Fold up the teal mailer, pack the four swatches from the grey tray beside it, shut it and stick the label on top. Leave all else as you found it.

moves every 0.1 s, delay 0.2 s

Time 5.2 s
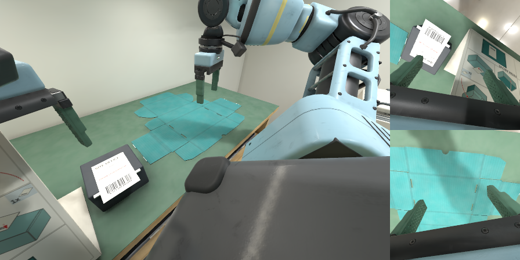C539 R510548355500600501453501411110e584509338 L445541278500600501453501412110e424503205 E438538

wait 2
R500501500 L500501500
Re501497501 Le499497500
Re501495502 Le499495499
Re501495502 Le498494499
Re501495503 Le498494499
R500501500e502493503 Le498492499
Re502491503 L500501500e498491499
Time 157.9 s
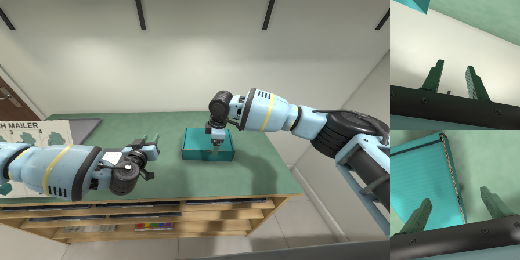C541 R522607350496600506495506400081e589553305 L452593351506519598402518503040e382547281 E496540

R519507527507498523460 L453479477496499490500e460496436
R514518530508502520463 L447486480496498495500e465502432
R508520521506502512500 L446493482497499500500e472510430
R504521508 L447501482497500505500e480517432
R500517500 L453507480496502509500
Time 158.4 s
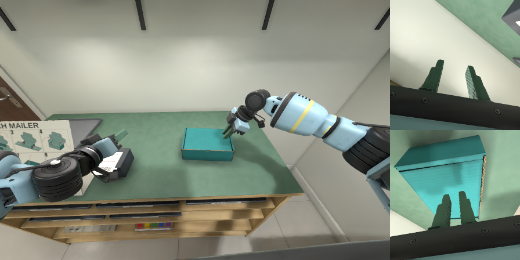C540 R533605362460591513498514401016e606561296 L430581341508526596408539497040e359543250 E496540

R499513499 L461508479496505511500
R499511500 L471510479497507512500
R500511500 L478511480498507513500
R500507500 L484511481498508513500
L488511482497509513500
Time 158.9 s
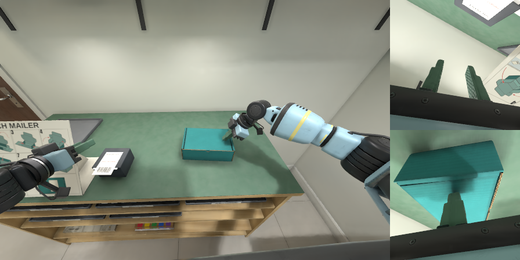C540 R535613366454587517496517402000e607566295 L405582330508533594404526499040e353552217 E496540

L491512482498510513500
L494511482499512514500
L497510482499513515500
L500510482500514515500
L503510482501515515500
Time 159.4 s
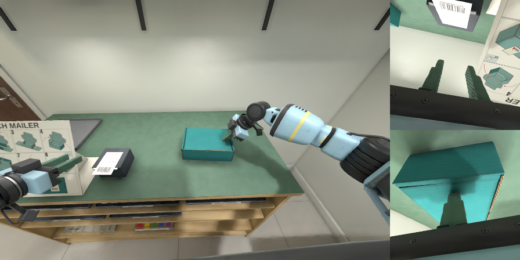C540 R535615366454587518496518402000e607566295 L397589318516539591402499518040e354555201 E496540

L505510482501516515500
L507509483502517515500
L509509483504518515500
L509509484505518516500
L508509485506519516500
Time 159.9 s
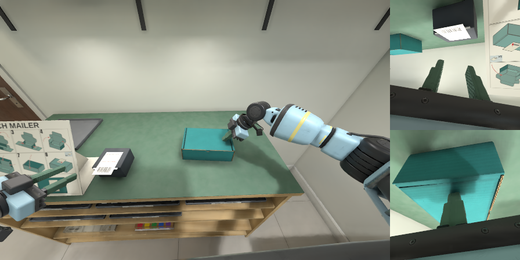C540 R535615366454587518496518402000e607566295 L399594309528543586412475541040e356546193 E496540

L505510488508519516500
L500510491510518517500
L495510495512517517500e499495506
L492511499513516518500
L492511504515515517500
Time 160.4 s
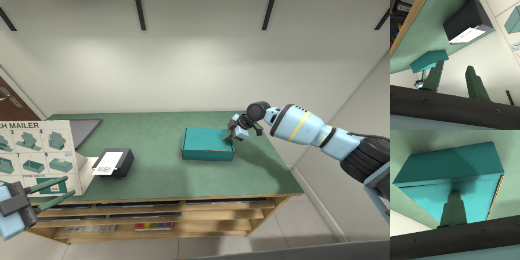C540 R535615366453587518496518402000e607566295 L402599301543544579443445561040e357535195 E496540

L493511507517513516500
L494510512518511515500
L496508516518509514500
L499507518517507512500
L500505516514505509500
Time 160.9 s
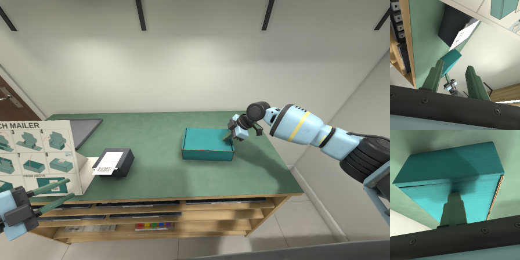C540 R535615366454587518496518402000e607566295 L398605303552535578485414549040e355542198 E496540

L500502510508502505500
L500501504
hold
hold
L501509508
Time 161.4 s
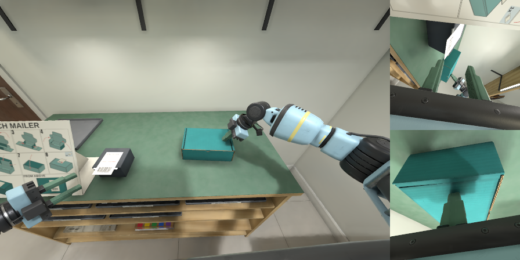C540 R535615366454587518496518402000e607566295 L398607309553526580501405531040e354549203 E496540

L501518515
L503519517
L504515516
L506509514
L508506513
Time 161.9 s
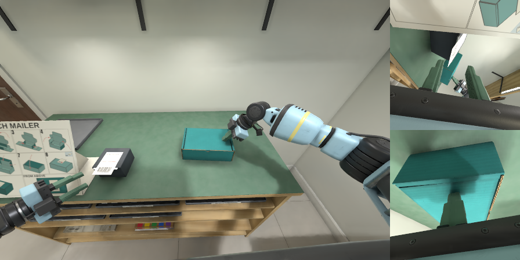C540 R535615366454587518496518402000e607566295 L398612313553526580500405531040e353552210 E496540

L508505513
L507504513
L505502508
hold
hold
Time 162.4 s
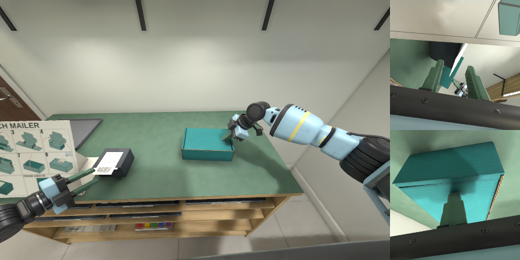C540 R535615366454587518496518402000e606566295 L402616321553526580500405531040e353555219 E496540

L500500500500500500460
hold
hold
hold
hold
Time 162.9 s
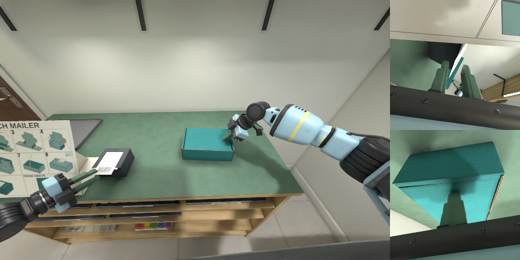C540 R535615366454587518496518402000e606566295 L403616322553526580500405531016e353555220 E496540

L500503501
hold
hold
L500499501
L500493500
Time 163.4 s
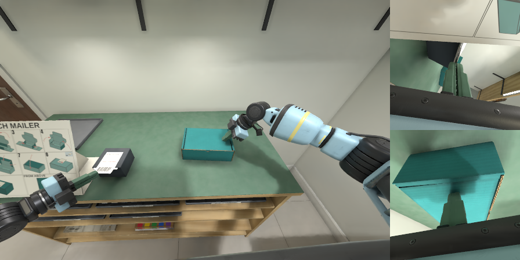C540 R535615366454587518496518402000e606566296 L403615322553525581500404529001e352555220 E496540

L500488498
L500484495
L499481493
L498480492
L496478488
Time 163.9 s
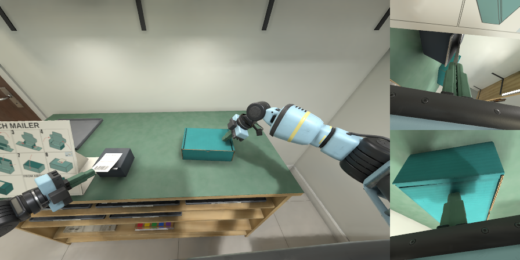C540 R535615366454587518496518402000e607566295 L403611320553526581500405531000e353553216 E496540

L492476485
L489475483
L489477483
L493486489
hold
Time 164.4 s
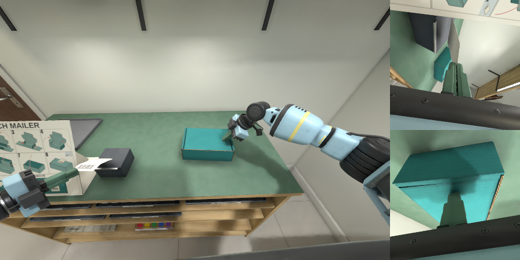C540 R535615366454587518496518402000e606566295 L399597312553526580501405531000e354547203 E496540

hold
hold
L513494512501501501500
L527487524502501502500
L537485531502502503500
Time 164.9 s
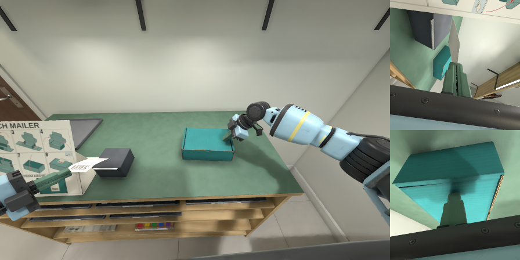C540 R535615366454587518496518402000e607566295 L398594311553527580501405531000e355544199 E496540

L541485532503502504500
L544487532503502504500
L546489532503502504500
L548492532503502504500
L548495530503502504500e507522552
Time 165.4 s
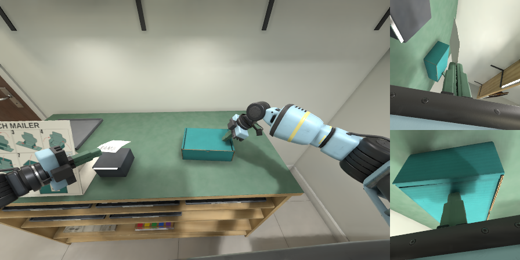C540 R535615366454587518496518402000e607566295 L420587327555526579508404526000e352551216 E496540

L549499528502501503500e512524553
L551504525502501502500
L553506523502502502500
L553511520501501502500
L553513518501501501500
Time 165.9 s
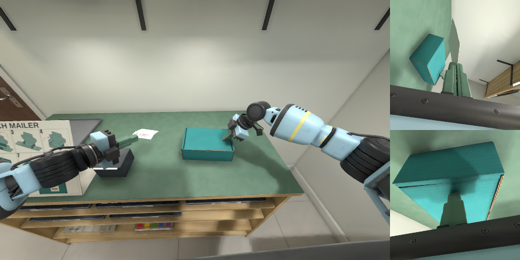C540 R535614366454587518496518402000e607566295 L447585341556525579514403521000e357562244 E496540

L553516516
L553516514500500499500
L554516513500499497500
L554514512499499496500
L555513512498499496500
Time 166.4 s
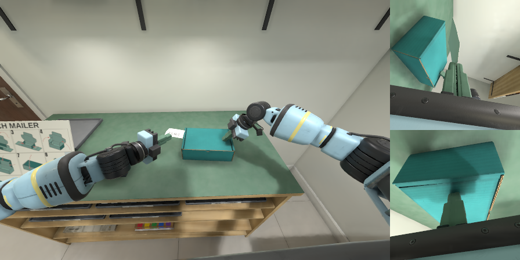C540 R535614366454587518496518402000e607566295 L476593350557525578514403520000e375577268 E496540

L555509513498499496500e548519526
L555505513498498495500e550516523
L549501513498498494500e547512518
L542498511497498495500e541508514
L524498507498499497500e525504508
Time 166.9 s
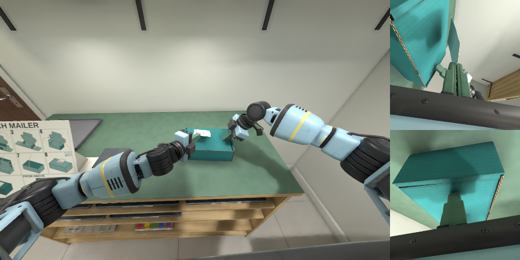C540 R535614366454587518496518402000e607566295 L506597357557522579505403524000e401590283 E496540

L508500503
hold
hold
hold
L500510501
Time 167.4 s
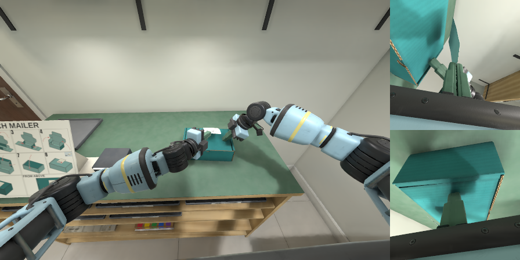C540 R535614366454587518496518402000e607566295 L515597359557522579501403526000e412592286 E496540

L500519502500499500500
L500522502
L500519501500499500500
L500516500
L500514498
